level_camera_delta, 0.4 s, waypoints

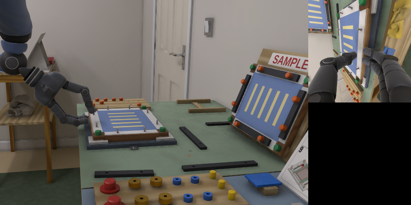R -211 280 1011, 76 62 19, -61 78 -15, 15, tips 0 -19 176, 15 18 178, -15 18 178. Base. Camera 339, 1 23 97, 100 -3 0

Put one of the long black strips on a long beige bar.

R538472509495500517501t500500500i500500500m500501500 B500500500
